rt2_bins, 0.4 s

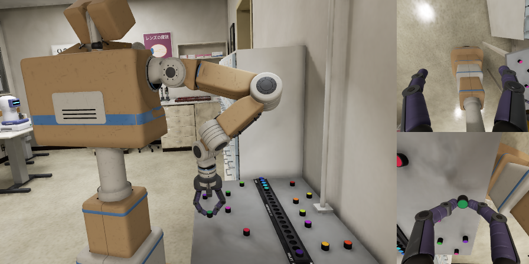R -16 -378 52, 13 4 -99, -26 96 0, 15, tips 0 -17 146, 0 15 146. L 406 48 330, 0 0 -100, 0 -100 0, 126, tips 0 75 146, 0 -74 147. Base. Camera -816 -608 523, 93 29 -22, 29 -96 -6

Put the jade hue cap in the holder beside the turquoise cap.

0 185 87 132 129 123 127 253 128 128 128 128 128 128 128 128 128 128 128 128 0 128 128 128 128 128 128 128 128 128
